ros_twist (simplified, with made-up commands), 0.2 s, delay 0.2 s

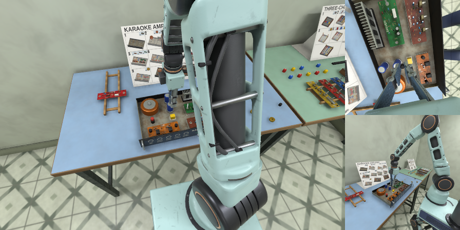R 447 24 104, 1 0 -100, -100 -7 -1, 13. Base. Camera -8 120 644, 57 -12 -81, -21 -98 0

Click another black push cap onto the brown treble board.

twist: {linear: {x: -0.136, y: -0.117, z: -0.056}, angular: {x: 0.03, y: -0.03, z: -0.11}}
gripper: {position: 0.000}
cmd_vel: {linear: {x: 0.000, y: 0.000}, angular: {z: 0.00}}
